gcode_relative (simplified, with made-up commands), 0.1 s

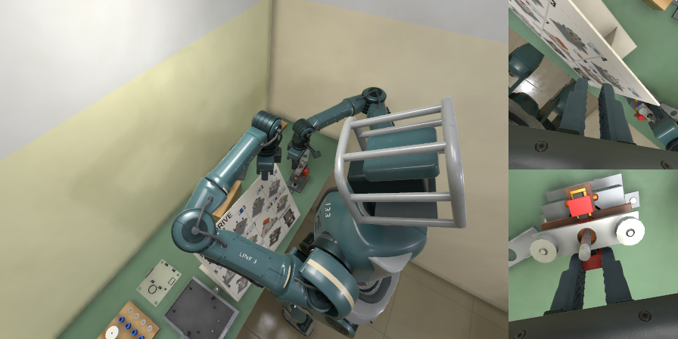R 373 -205 117, 0 0 -100, -14 99 0, 19. L 345 49 331, 0 0 -100, 62 -79 0, 14. Base. Camera 66 405 958, 40 -44 -80, -75 -66 -1

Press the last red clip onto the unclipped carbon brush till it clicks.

T1 G91 G1 X0.0 Y0.0 Z-1.8 A0.0 B0.0 C0.0 S0.0
